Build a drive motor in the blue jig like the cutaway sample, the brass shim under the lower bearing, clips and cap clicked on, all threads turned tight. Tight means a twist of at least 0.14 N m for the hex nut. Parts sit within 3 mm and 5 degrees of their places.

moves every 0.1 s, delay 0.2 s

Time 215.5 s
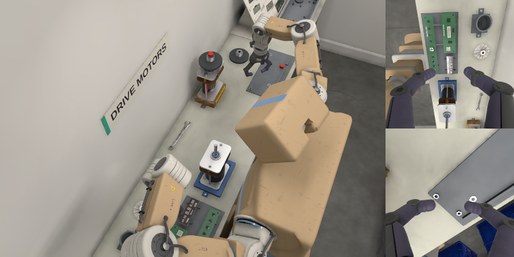C556 R565826548500600500595500532042t500471630i500529631e597735510 L471768356500600500410500544046t500531646i500469646e473686302

B500452499
B500444499
B500440500
B500438500
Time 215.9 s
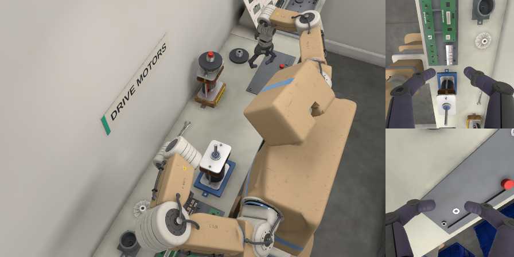C556 R576827568499600500595501532042t500471630i500529631e606735527 L481768377500600500410500544046t500531646i500469646e481686319

B500440499
B500446499
B500454500
B500466500
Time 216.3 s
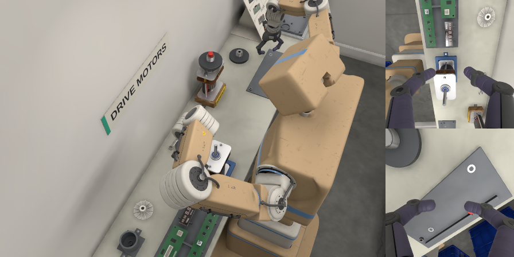C556 R587827590499600500595501532042t500471630i500529631e617735549 L492768399500600500410500544046t500531646i500469646e492686341

B500477499
B500490499
hold
hold
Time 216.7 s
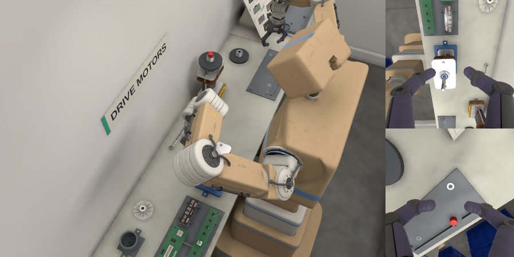C556 R590827597499600500595501532042t500471630i500529631e622735558 L496768406500600500410500544046t500531646i500469646e497686350

hold
hold
R501511501t500506500i500495500
R500522501
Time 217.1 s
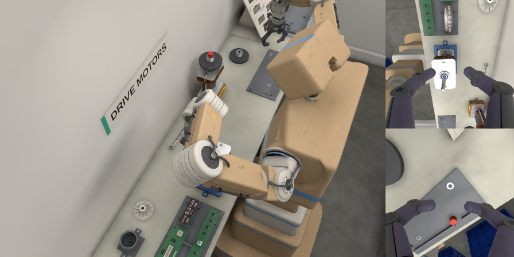C556 R590827597499600500595501532042t500471630i500529631e622735558 L496768406500600500410500544046t500531646i500469646e497686351

R500524501i500495500
R500520500i500495500
R500511500t500502500i500495500
R501503499 L501499498
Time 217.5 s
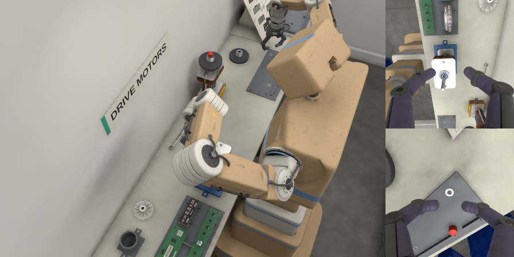C556 R590836598500600500595500532031t500476630i500524631e618738559 L496768406500600500410500544046t500531646i500469646e497686351

Rt500499499i500497499
Rt500505497i500489495
Rt500501499i500496499
Rt500506498i500492496
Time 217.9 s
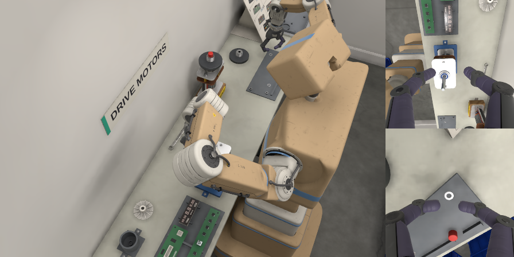C556 R590838598499600500595501532020t500479629i500516629e618739559 L496768406500600500410500544046t500531646i500469646e497686351

Rt500499502i500506503
R501497499i500506502
hold
R501498499
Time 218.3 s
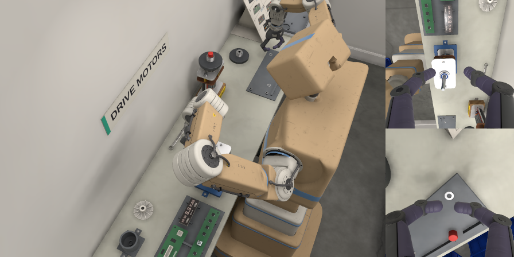C556 R590838598499600500595501532021t500480630i500517630e618739559 L496768406500600500410500544046t500531646i500469646e497686351

hold
hold
R500508497500500499500
R500517496
R500520496
